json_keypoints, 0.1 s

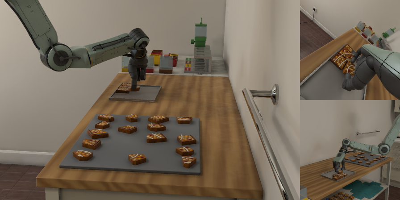R 566 317 28, 0 0 -100, 16 99 0, 28, tips 22 24 129, 22 89 131, 8 54 76, -14 52 68. Base. Camera 331 -1644 513, 15 95 -26, 99 -15 1
{"arm": {"points": [565.7, 317.3, 147.9, 562.3, 293.7, 27.8, 569.8, 341.3, 27.9], "thumb": [22.3, 24.2, 129.2], "index": [22.2, 89.0, 131.2], "middle": [8.1, 54.1, 75.8], "ring": [-14.2, 52.1, 67.6]}, "base": [0.0, 0.0, 0.000]}

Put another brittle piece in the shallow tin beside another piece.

{"arm": {"points": [564.0, 318.9, 143.7, 561.9, 302.7, 23.7, 567.1, 335.4, 23.8], "thumb": [22.6, 31.7, 126.9], "index": [23.2, 81.5, 129.0], "middle": [8.2, 53.2, 76.3], "ring": [-14.3, 52.1, 67.6]}, "base": [-0.1, 0.0, 0.000]}
